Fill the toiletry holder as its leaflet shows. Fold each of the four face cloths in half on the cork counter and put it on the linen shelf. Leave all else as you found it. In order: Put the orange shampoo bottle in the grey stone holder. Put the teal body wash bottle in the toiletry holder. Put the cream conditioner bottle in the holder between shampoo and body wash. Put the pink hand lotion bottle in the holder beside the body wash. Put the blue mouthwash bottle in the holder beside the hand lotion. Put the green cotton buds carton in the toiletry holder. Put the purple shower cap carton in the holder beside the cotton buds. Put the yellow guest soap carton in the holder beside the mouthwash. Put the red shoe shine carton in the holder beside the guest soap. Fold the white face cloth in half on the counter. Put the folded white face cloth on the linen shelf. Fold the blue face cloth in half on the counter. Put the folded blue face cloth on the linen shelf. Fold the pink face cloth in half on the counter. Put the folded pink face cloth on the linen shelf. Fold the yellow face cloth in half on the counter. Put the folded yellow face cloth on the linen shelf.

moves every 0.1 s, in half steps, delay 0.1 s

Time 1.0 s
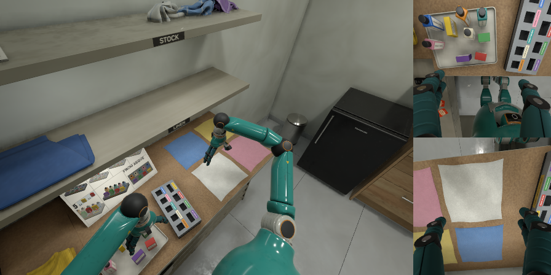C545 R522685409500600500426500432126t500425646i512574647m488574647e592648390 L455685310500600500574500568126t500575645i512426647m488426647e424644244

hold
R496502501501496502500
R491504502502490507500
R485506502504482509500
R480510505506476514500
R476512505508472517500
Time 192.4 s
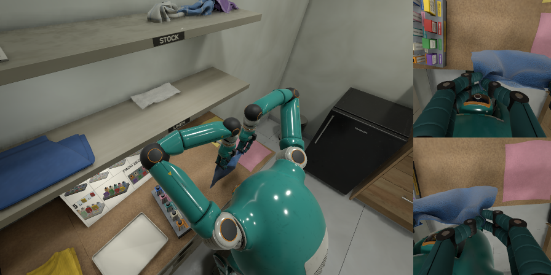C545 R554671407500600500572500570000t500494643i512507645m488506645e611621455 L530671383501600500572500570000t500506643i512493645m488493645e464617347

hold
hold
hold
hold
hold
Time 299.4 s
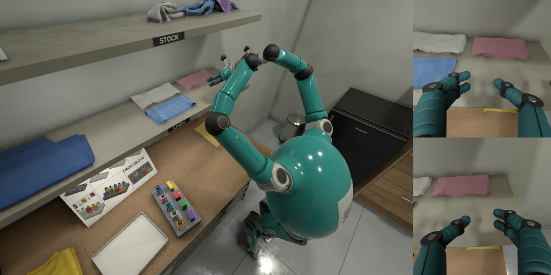C545 R546610499446564554570500571041t500470646i512528647m488528647e639606495 L516611469446564554571500571041t500529646i512471647m488472647e515607379

R552508457495500496500 L554508457495500494500
R566512446493500494500 L568512447493500494500
R571514441494502492500e537486496 L573514442492500493500
R572514440492502491500e535486494 L573514442492500493500
R574516440492502491500e533488495 L571516441492500493500e517480486
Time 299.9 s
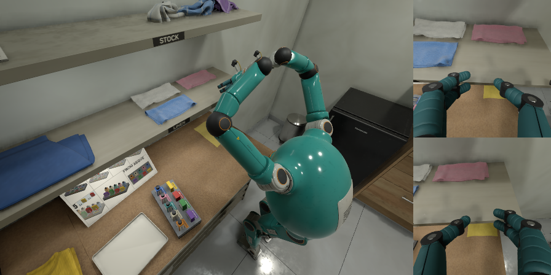C545 R562613486449569551571500571041t500470646i512528647m488528647e648603495 L533614456449570551571500571041t500529646i512471647m488472647e517603375

R571522443492500491500e530492496 L568522447492500491500
R556544458489500488500 L557544460489500488500
R540568476485500485500t500501500 L544568477485500487500t500499500i500501500
R525584493484500483500 L526584495484500485500
R516590503484500483500 L515590504484500483500
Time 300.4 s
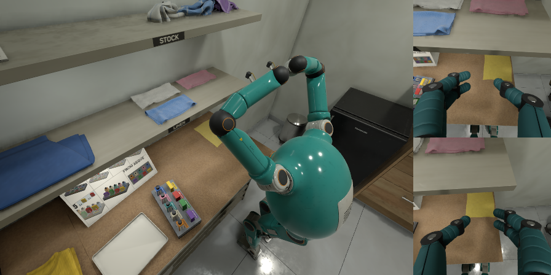C545 R577625474457578544571499570040t500471646i512528647m488528647e654606498 L548626445456578543571501571040t500529646i512472647m488472647e517603376

R513594504484500485500e507530525 L511594505484500485500
R513594504484500485500t500501500i500499500m500499500e508530523 L513594506484500485500m500501500
R513592504484500485500e506532523 L513592506485500485500
R513594506484500485500 L513594506486500483500
R513594506484500485500 L513594506484500483500e485534525
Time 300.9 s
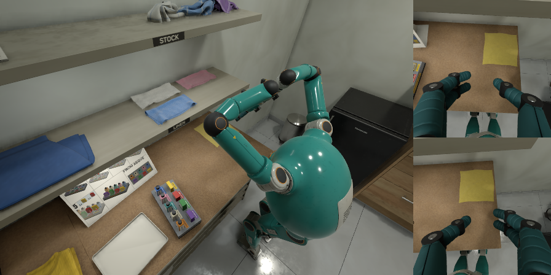C545 R581651475469589532571500570039t500472646i512527647m488528647e656615505 L552652447467589531571501571039t500529646i512472647m488472647e512612383

R511594505485500485500m500499500 L510592507484502485500t500499500i500501500m500501500
R508592507487500486500 L508590509487502486500
R505590512487502486500 L505592512489500488500
R500588515489502488500 L500590515489500488500
R497590516490500491500e495538517 L497588518491500489500e487546523
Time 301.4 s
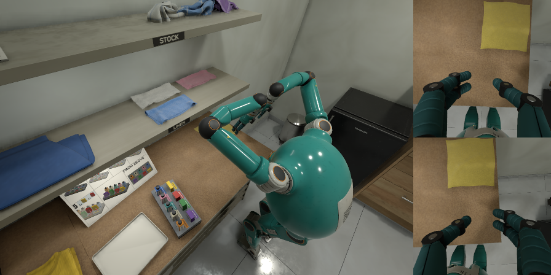C545 R584676477482596520572499570038t500472646i512527647m488527647e654626511 L555677449480596519571501570038t500528646i512473647m488473647e508624390

R497590516490500491500e496538515 L497588518490500491500e489546524
R497588516490500491500e494540515 L497588518490500491500e491548524
R497588518490500491500 L497588518490502491500
R494586519492500493500 L494586519492502491500
R492588521492500491500 L494588521492500491500
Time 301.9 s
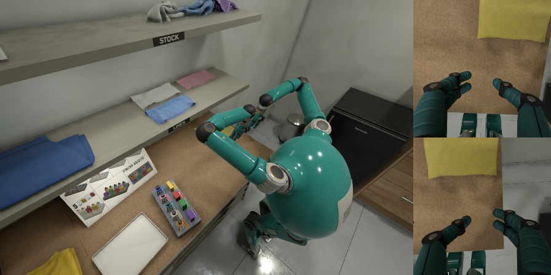C545 R583701482490599511572499570038t500472646i512527647m488527647e652638515 L554701453489599510572501570037t500528646i512473647m488473647e506638397

R489584522490500491500 L489584524490500491500
R480566534492500493500 L480566534492500491500
R469546543495500494500e480522503 L469546543496500493500
R463530548497500497500 L461528547497500495500
R458520550497500497500 L457520548497500497500
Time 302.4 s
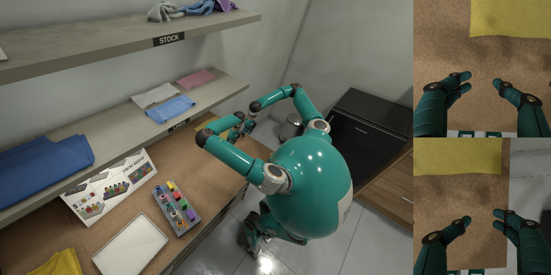C545 R577719491497600504572499570038t500472646i512527647m488527647e646647517 L549719462496600503572501570037t500528646i512473647m488473647e506650402

R458516552497500497500 L458516550497500497500
R458514552497500497500 L458516550497500497500
R459516547 L461516547499500498500
R466516540499500498500 L465516542499500498500
R474514532 L472514533
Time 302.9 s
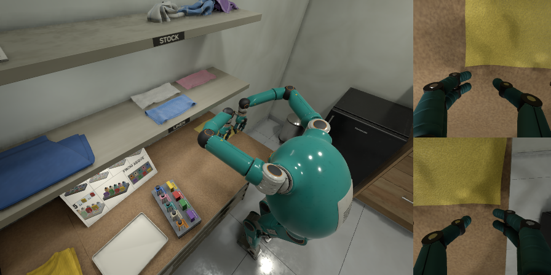C545 R566723504500600501572499570038t500472646i512527647m488527647e638652516 L538724475499600499572501570037t500528646i512473647m488473647e509655408

R481514524 L478514525
R485514515 L485512516
R491510510 L493510510
R496506505 L496506505
R499502502
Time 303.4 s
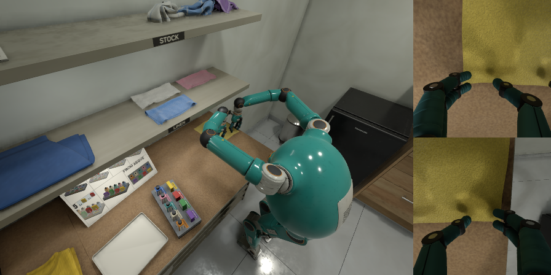C545 R562727509501600500572499570038t500472646i512527647m488527647e635654515 L533727481499600499572501570037t500528646i512473647m488473647e511658410

hold
hold
R500502500 L500502500
R501506498 L500506500
R501512496 L500510500
R501514496500502500500 L500514500
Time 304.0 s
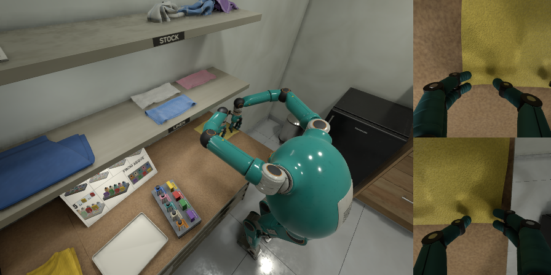C545 R562728509501600501572499570038t500472646i512527647m488527647e635655515 L533728481499600499572501570037t500528646i512473647m488473647e511658410

R501512498 L500514500
R501510498 L500510500
R500508500 L500508500
R500508500 L500508500
R500508500 L500506500
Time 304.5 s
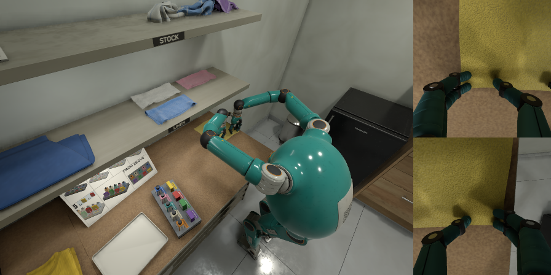C545 R562730508501600501572499569038t500472646i512527647m488527647e635656515 L533731481499600499572501570037t500528646i512473647m488473647e511660410

R500508500 L500506500500502500500
hold
hold
R500508500t500501500i500499500 L502506501t500499500i500501500
Rt500504499i500496499m500497499 Lt500496499i500504499m500503499
R499508498t500506499i500494499m500495499 L501506502t500493498i500506499m500505499
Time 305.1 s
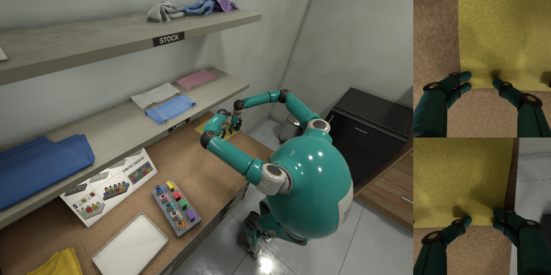C545 R562730508500600501572499569037t500473645i512527647m488527646e635656515 L533731481499600500572501569037t500527645i512473647m488473646e511660410

L503506503
R498508499t500505499
R500508500t500505499i500496499m500497500 L503504503t500496499i500504499m500503499
R500508500t500505499i500496499m500497500 Lt500497500i500504499m500503500
L503504503m500503500
